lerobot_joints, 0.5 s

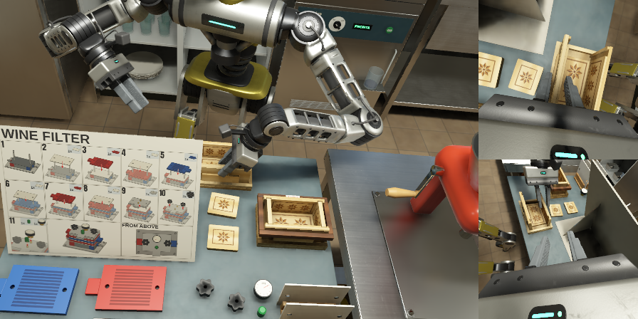R joints 46 51 -25 124 -84 77 -45, 401 -116 223, 23 75 -62, 92 4 39, 36. L joints 49 47 -51 120 -104 81 -14, 398 105 74, 12 -45 -88, -97 -26 0, 25. Torso joints 404. Base. Camera 1053 222 883, -65 -8 -76, -25 96 12
{"right_j1.pos": 45.5, "right_j2.pos": 51.5, "right_j3.pos": -24.8, "right_j4.pos": 124.0, "right_j5.pos": -84.2, "right_j6.pos": 76.7, "right_j7.pos": -45.4, "right_grip.pos": 32, "left_j1.pos": 48.9, "left_j2.pos": 47.3, "left_j3.pos": -51.2, "left_j4.pos": 120.2, "left_j5.pos": -103.9, "left_j6.pos": 80.7, "left_j7.pos": -14.4, "left_grip.pos": 23, "t1.pos": 403.6, "forward.pos": 0.0, "left.pos": 0.0, "turn_left.pos": 0.0}

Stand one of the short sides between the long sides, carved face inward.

{"right_j1.pos": 45.5, "right_j2.pos": 51.4, "right_j3.pos": -24.8, "right_j4.pos": 123.9, "right_j5.pos": -84.2, "right_j6.pos": 76.7, "right_j7.pos": -45.5, "right_grip.pos": 33, "left_j1.pos": 55.6, "left_j2.pos": 46.0, "left_j3.pos": -48.6, "left_j4.pos": 121.0, "left_j5.pos": -100.0, "left_j6.pos": 87.7, "left_j7.pos": -4.5, "left_grip.pos": 58, "t1.pos": 403.6, "forward.pos": -0.1, "left.pos": 0.0, "turn_left.pos": 0.0}
